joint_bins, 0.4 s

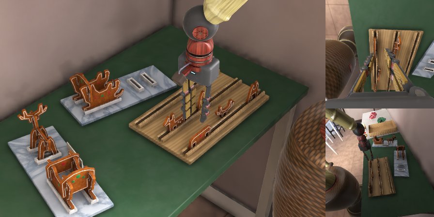R joints -29 -8 44 107 -7 39 122, 400 180 117, 1 -9 -100, 100 4 1, 31. Torso joints 192. Camera -186 1104 997, 47 -62 -63, -78 -63 4

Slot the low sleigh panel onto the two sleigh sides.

128 128 135 133 131 116 137 60 128
